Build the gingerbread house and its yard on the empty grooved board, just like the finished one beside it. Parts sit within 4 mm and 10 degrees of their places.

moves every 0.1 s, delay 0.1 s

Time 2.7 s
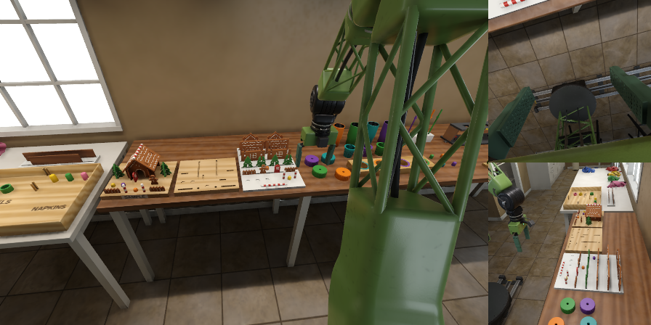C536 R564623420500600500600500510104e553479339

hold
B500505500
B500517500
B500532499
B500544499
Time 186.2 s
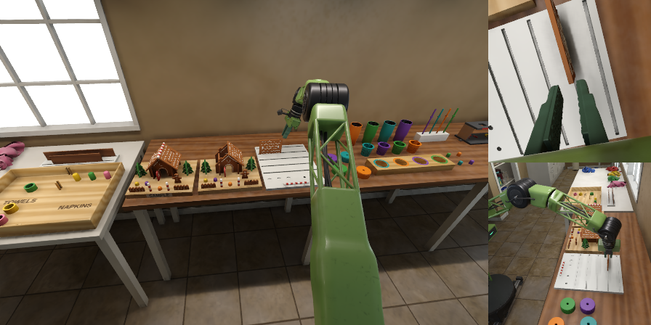C536 R557661530467594498492499600019e564565422

R503506501
R501503501
R500500500
hold
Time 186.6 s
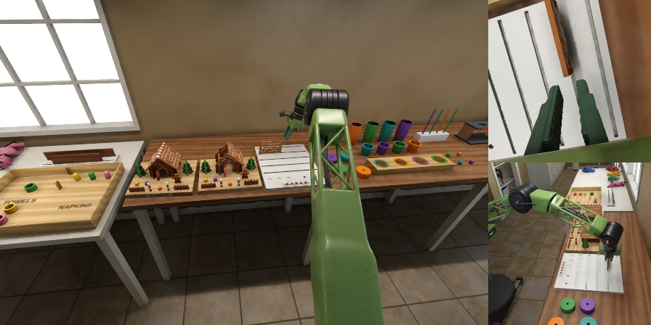C536 R559664531466594496490500600019e566570424

hold
hold
R498506500
R495512500
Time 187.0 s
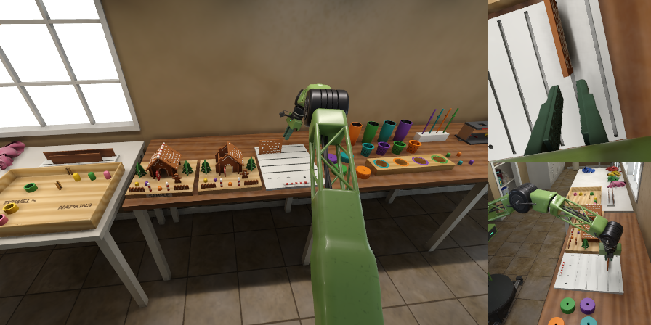C536 R559664531466594497490500600019e565570424

R492518500
R491521499
R492522499
R493520499
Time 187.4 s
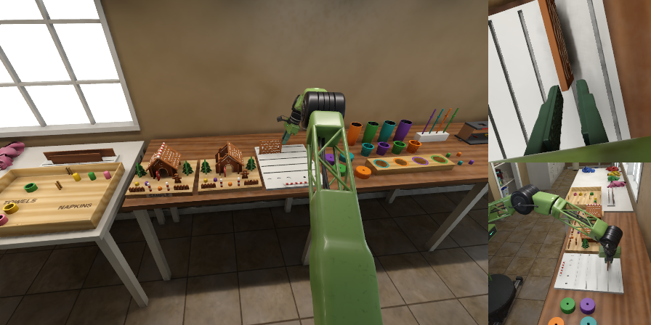C536 R556672531466594496490500600019e564572425

R495515499
R496510500
R498505500
hold
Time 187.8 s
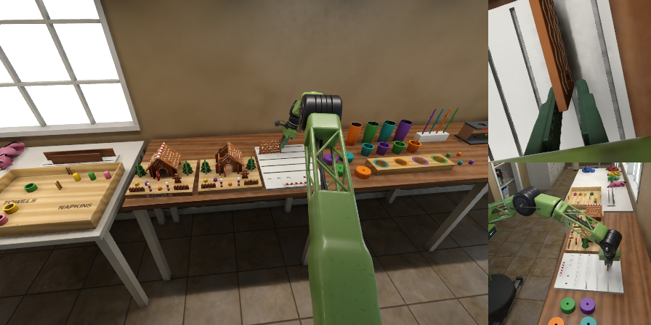C536 R554678531466594496490500600019e563575426

hold
R500500500500500500481
hold
hold
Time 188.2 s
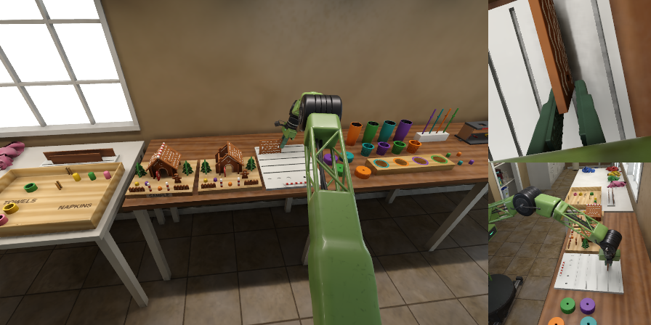C536 R553678531466594497490500600011e563575426

hold
hold
hold
R500493500
R499485499
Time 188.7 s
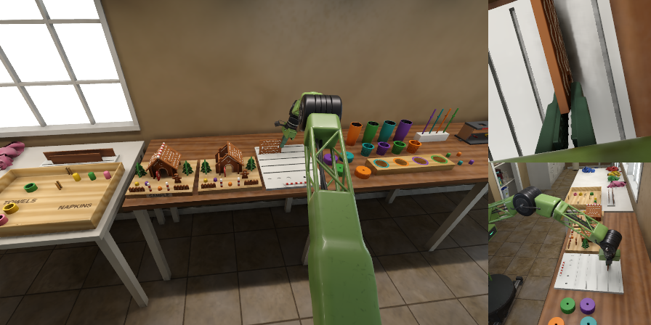C536 R553678530466594496490500600006e563575426

R492477495499503502500
R483474489497507503500
R474472483495511504500
R467474478493514505500
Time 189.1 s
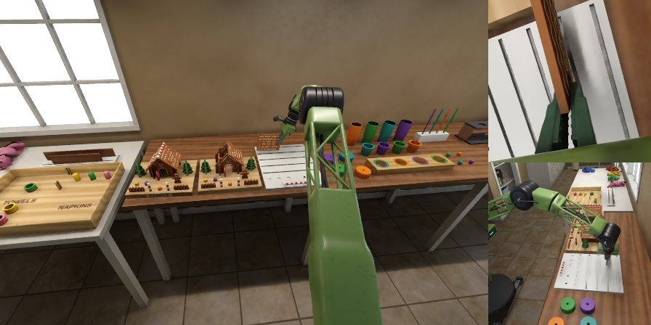C536 R548668527464593496497503600006e561568424

R464477476492515506500
R463479476492516507500
R464481478492516507500
R465483478492516506500
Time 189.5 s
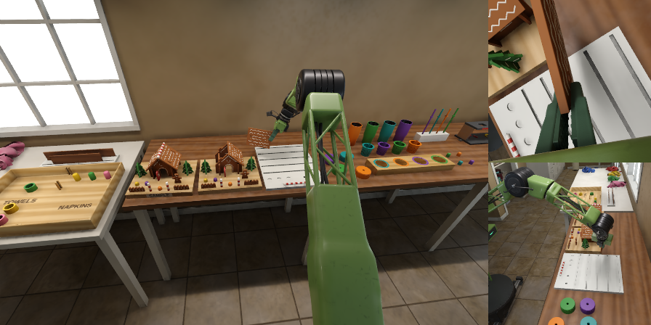C536 R533659517454589496520514597006e555553417

R466484479493516506500
R466483479493516506500
R468484480492516507500
R468485480492516507500
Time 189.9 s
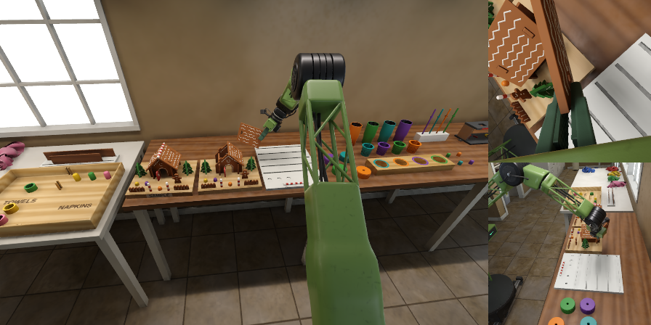C536 R518652508446584499541527587006e549541410

R468485480493516506500
R468484480493516506500
R469484481492516506500
R469485481492516506500
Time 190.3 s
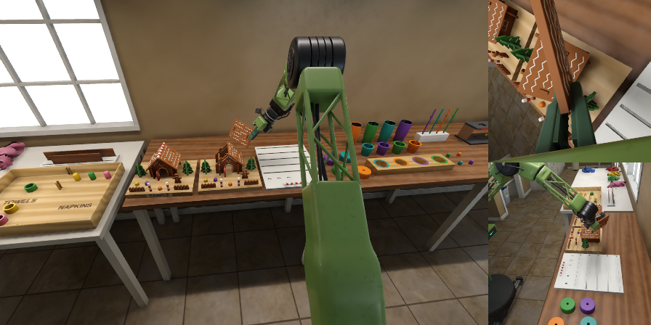C536 R504645500439579504557541571006e544531403

R467484481493516506500
R468484480493516507500
R467485480493516507500
R466488479492516506500
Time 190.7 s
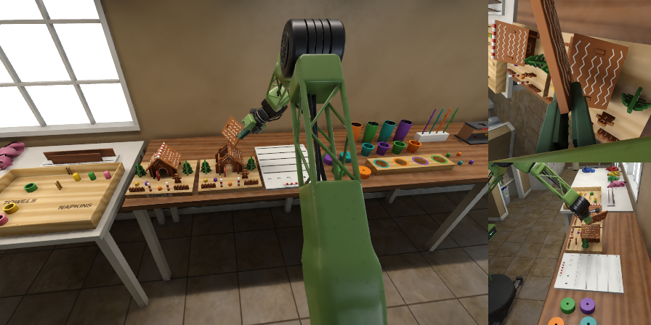C536 R490639492433574511568554550006e538521395

R464493478492516506500
R464500478493516506500
R466512479493516506500
R470524481493515506500
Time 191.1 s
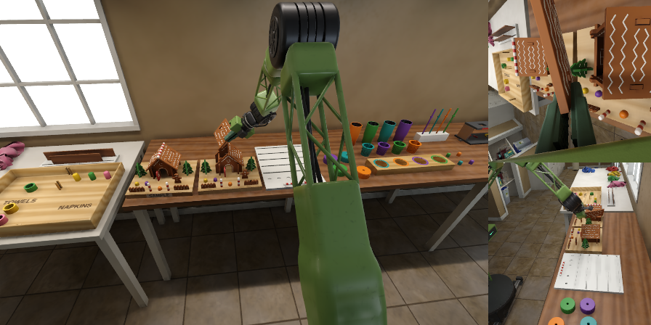C536 R475637482431569520572564526006e530514388

R478534487494513505500
R487537492495511504500
R493534496
R497528498
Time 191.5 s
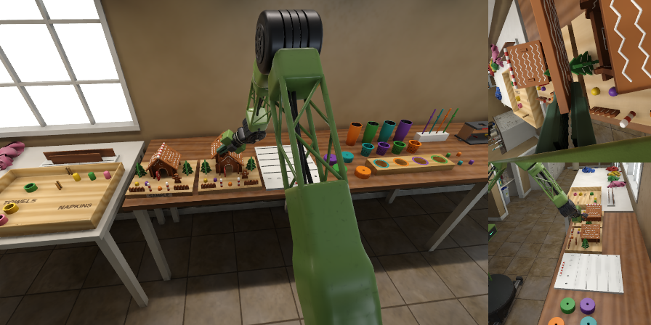C536 R466651477430567527570571507006e523517390

R499521499500500500500
R500516499
R500509500
hold
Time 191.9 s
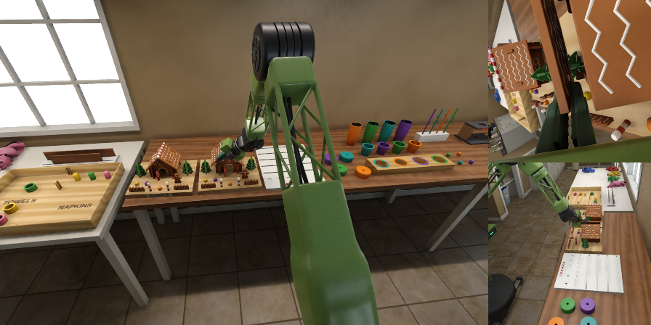C536 R466660477430567527570571507006e521522395

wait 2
R501500500
R502501500
R503502500
R503503501
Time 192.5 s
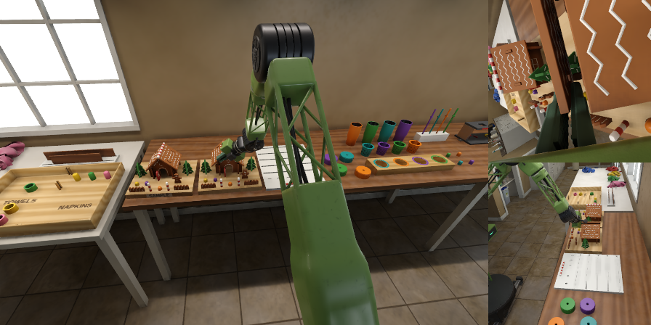C536 R466660477430567527570571507006e521523395

R503504501
R503504501
R502504500
hold
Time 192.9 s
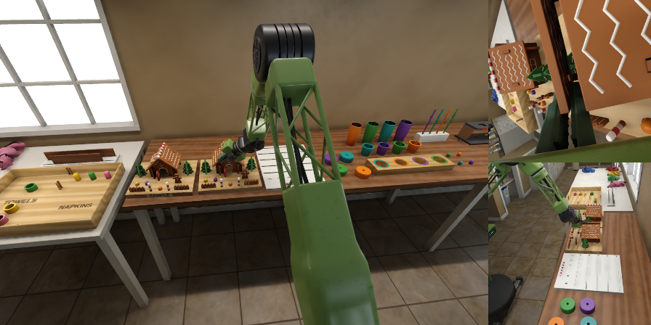C536 R467661477431567527571570507006e522524396

hold
hold
R501501500
R503502500
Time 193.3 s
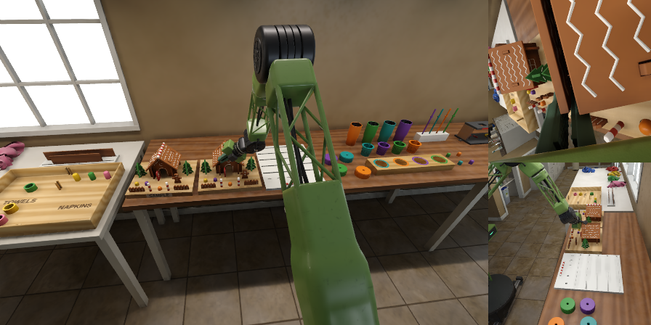C536 R467662477430567527570571507006e522524396

R503502501
R502502501
hold
R500500500
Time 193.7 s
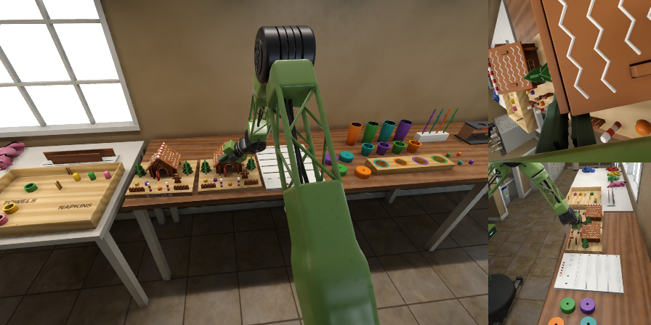C536 R468663477430567527570571507006e523525397

hold
hold
R500500500500500500514
hold
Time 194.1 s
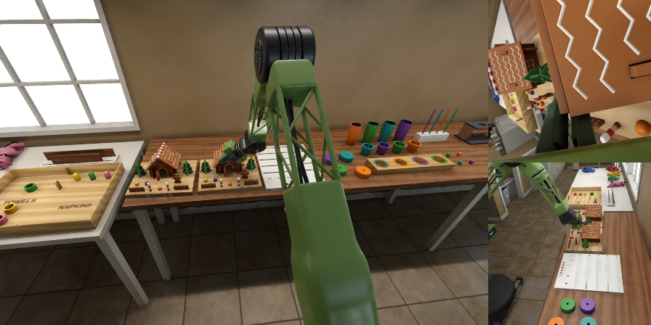C536 R468663477430567527570571507007e523525397

hold
hold
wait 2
R506494498
R512488495
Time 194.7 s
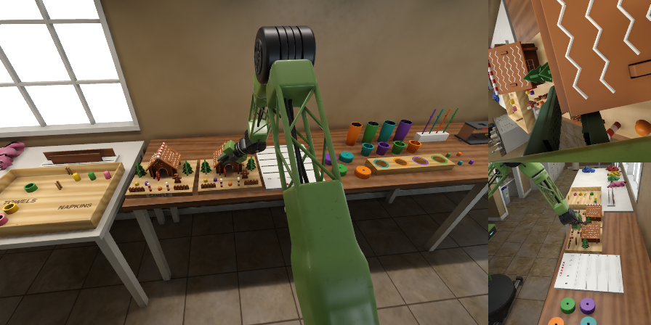C536 R468663477430567527570571507020e523525397

R519481492
R525481491500501500497
R534486492497506498500
R539497493493510497500
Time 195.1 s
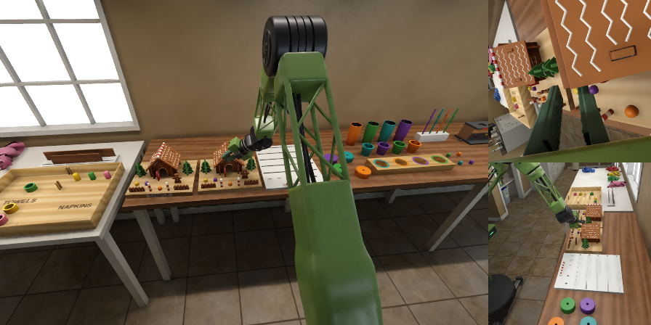C536 R476656474431567528570571507020e528518392

R541506495491513496500
R540511497491515495500
R537512497491516494500
R536513496490516494500
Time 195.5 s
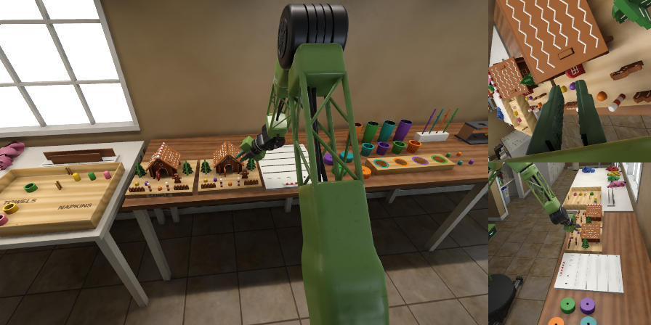C536 R493657472440573531573566485017e535514389

R535512496490516494500
R534512497490516494500
R533512497491515494500
R533512496491515495500
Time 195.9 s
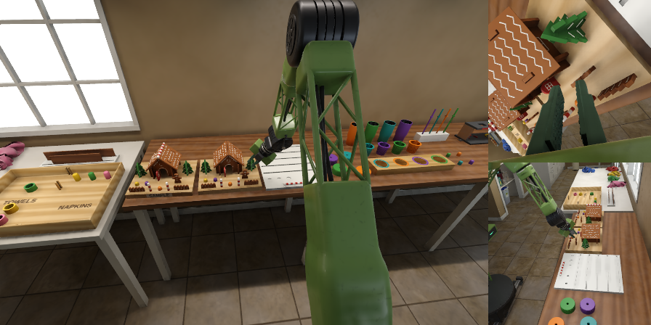C536 R508662470454583533572556459017e540513387

R532512496490516495500
R532511496490516494500
R531511496491515494500
R529510496492514495500
